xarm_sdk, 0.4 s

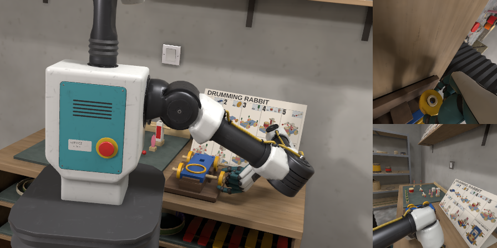R 365 -347 68, 43 87 -23, -77 22 -60, 32, tips 16 15 124, 16 79 126, 6 45 63, -10 43 56, -22 42 51. Base. Camera -944 -198 690, 95 -1 -32, 2 -100 9
arm.set_servo_cartesian([364.8, -347.0, 67.7, -111.4, 50.2, -42.9])
arm.set_gripper_position(286)
arm.move_thumb(15.6, 14.6, 124.4)
arm.move_index(15.6, 79.2, 125.5)
arm.move_middle(6.4, 44.6, 62.6)
arm.move_ring(-10.3, 42.7, 55.7)
arm.move_little(-21.9, 42.0, 51.0)
base.move(0.0, 0.0, 0.0)

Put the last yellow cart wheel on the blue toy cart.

arm.set_servo_cartesian([366.4, -342.5, 68.0, -111.5, 50.2, -42.8])
arm.set_gripper_position(154)
arm.move_thumb(16.6, 34.5, 121.4)
arm.move_index(17.6, 59.8, 121.7)
arm.move_ring(-10.7, 42.2, 56.1)
arm.move_little(-21.3, 41.6, 51.5)
base.move(-0.1, 0.0, 0.0)
